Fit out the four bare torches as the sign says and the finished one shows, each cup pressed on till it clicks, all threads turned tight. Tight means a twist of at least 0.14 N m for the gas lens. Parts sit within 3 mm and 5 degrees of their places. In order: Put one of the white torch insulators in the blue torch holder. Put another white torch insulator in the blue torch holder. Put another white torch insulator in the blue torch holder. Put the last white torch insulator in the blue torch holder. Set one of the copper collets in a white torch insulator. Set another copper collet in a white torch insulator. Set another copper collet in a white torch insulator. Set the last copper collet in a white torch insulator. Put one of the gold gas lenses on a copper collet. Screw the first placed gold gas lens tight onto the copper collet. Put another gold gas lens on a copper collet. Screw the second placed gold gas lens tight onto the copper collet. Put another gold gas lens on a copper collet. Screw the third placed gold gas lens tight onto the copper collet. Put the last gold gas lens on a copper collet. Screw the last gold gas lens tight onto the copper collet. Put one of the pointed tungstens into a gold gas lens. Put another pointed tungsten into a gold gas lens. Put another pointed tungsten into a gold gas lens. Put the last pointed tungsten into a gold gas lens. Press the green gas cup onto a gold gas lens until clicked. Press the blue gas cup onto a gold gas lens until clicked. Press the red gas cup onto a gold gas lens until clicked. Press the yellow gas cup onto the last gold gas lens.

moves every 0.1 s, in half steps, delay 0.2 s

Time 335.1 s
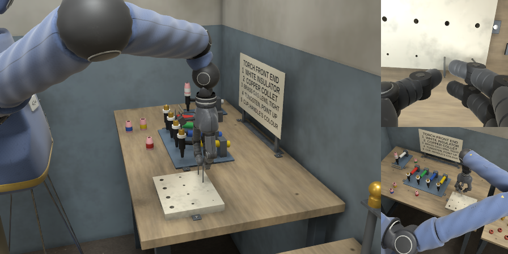C522 R510628502499600502474498597006t500486676i515514678m485514678e461515408

Rt500504500i500495500m500495500
Ri500495500
Rt500503499i500498499m500498499
Rt500505498i500497499m500498499
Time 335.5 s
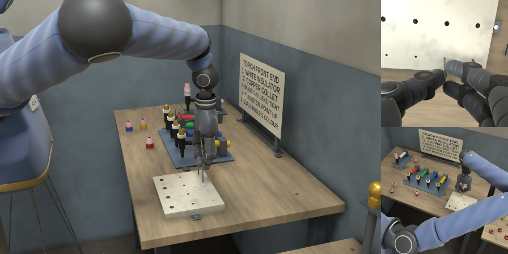C522 R510629502500600502474498597000t500491677i515509678m485507678e461516408

hold
Rt500505498i500496499m500497499
Ri500496498
hold
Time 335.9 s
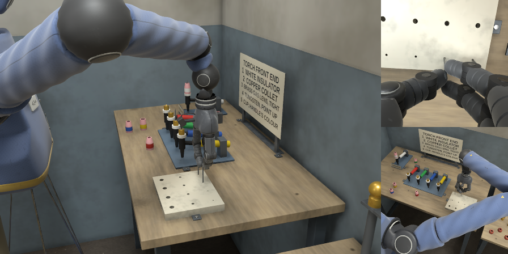C522 R510629502500600502474498597000t500492676i515509678m485507677e461516408

hold
R498480502
R498462502
R498436502
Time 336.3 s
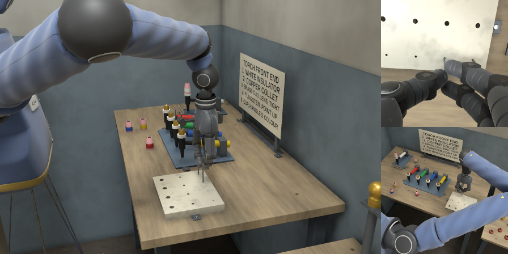C522 R510628502500600502474498597000t500493676i515509678m485506677e461515408

R498418504e480466500
R495400514e479454510
R490394525e480444522
R486396545e478422542
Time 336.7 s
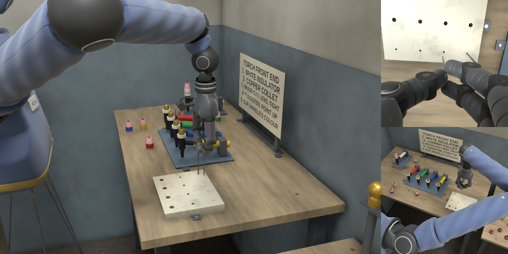C522 R510614503500600503474497597000t500493676i515509678m485506677e458511407

R481404561e483420555
R475418576e491432561
R473432586e488428569
R470444594e493434576
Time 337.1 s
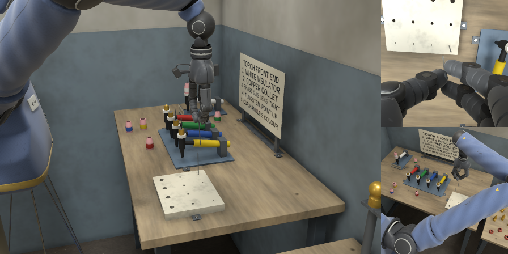C522 R507593513500600502474498597000t500493676i515509678m485506677e453495416

R467452602e504452573
R465466603e516470572
R465474605e520478572
R465482607e522484576
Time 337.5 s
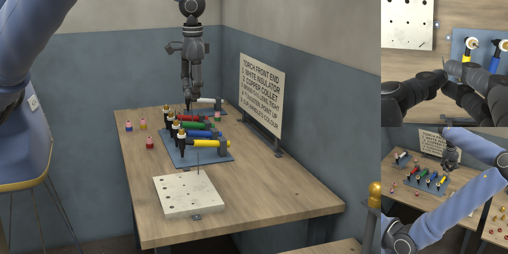C522 R501582534500600502474498597000t500493676i515509678m485506677e452481432

R465486609e521486578
R465492609e523490580
R465500607e525496580
R465508607e525500582
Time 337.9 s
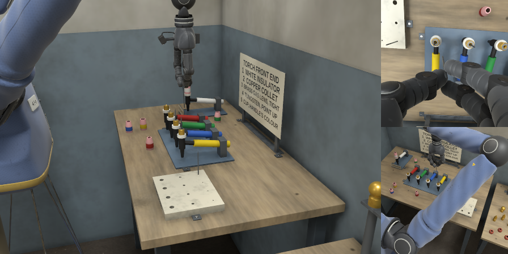C522 R494579556500600501474498597000t500493676i515509678m485506677e456475450

R465512605e525504584
R465522601e527510583
R470530592e526516576
R478532564
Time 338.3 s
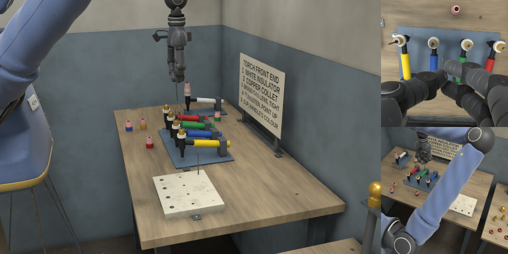C522 R487581579500600501474499597000t500493676i515509678m485506677e460474470

R487530535
R493518513
hold
hold
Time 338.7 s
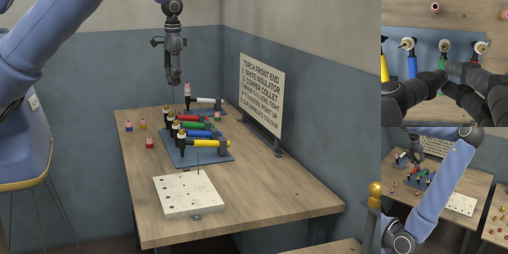C522 R483588591499600502474498597000t500493676i515509678m485506677e465476482

R488510497504500502500
R480524496506500504500
R484532495506500504500
R490528497504500502500
